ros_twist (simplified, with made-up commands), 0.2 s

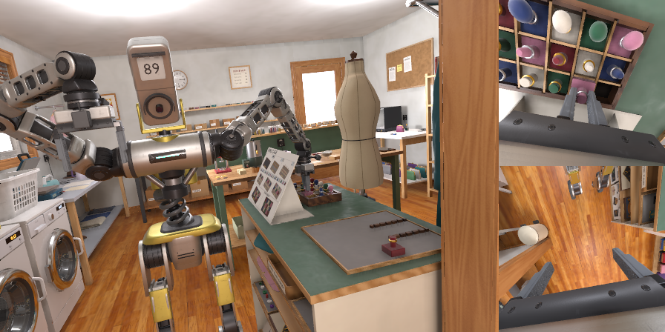R 378 -142 385, 0 0 -100, 0 100 0, 110. L -176 596 71, 1 0 -100, 100 0 1, 20. Base. Camera 1098 59 447, -96 20 -17, 23 97 -12

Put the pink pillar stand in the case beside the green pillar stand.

right_twist: {linear: {x: 0.000, y: 0.000, z: 0.000}, angular: {x: 0.00, y: 0.00, z: 0.00}}
right_gripper: {position: 0.110}
left_twist: {linear: {x: 0.000, y: -0.001, z: -0.025}, angular: {x: 0.00, y: 0.00, z: 0.00}}
left_gripper: {position: 0.000}
cmd_vel: {linear: {x: 0.000, y: 0.000}, angular: {z: 0.00}}
